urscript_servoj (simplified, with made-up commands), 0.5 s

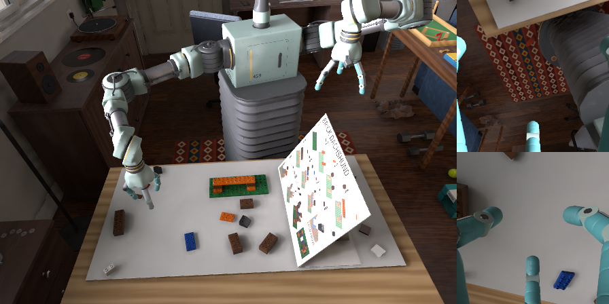R joints 84 79 -93 88 -120 97 88, 415 -557 89, 0 1 -100, 32 95 1, 74, tips 0 -45 147, 39 22 147, -39 22 146. L joints 120 43 -84 124 -99 123 -48, 341 175 353, 0 0 -100, 0 -100 0, 142, tips 0 82 147, 71 -41 147, -71 -41 147. Torso joints 354. Base. Camera 1138 -413 906, -71 16 -68, 26 96 -5
right: servoj([1.4702, 1.3854, -1.6286, 1.5390, -2.0927, 1.6959, 1.5399])
right: rq_move(123)
right: set_thumb([0.000, -0.045, 0.147])
right: set_index([0.039, 0.022, 0.147])
right: set_middle([-0.039, 0.022, 0.146])
left: servoj([2.1024, 0.7528, -1.4687, 2.1601, -1.7258, 2.1392, -0.8359])
left: rq_move(0)
left: set_thumb([0.000, 0.082, 0.147])
left: set_index([0.071, -0.041, 0.147])
left: set_middle([-0.071, -0.041, 0.147])
set_torso([0.354])
set_base([0.000, 0.000, 0.0000])

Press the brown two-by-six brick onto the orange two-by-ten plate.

right: servoj([1.4540, 1.3688, -1.6241, 1.2919, -2.0542, 1.6818, 2.0873])
left: servoj([2.0994, 0.7535, -1.4690, 2.1628, -1.7270, 2.1367, -0.8335])
set_torso([0.355])
set_base([0.000, 0.000, 0.0003])
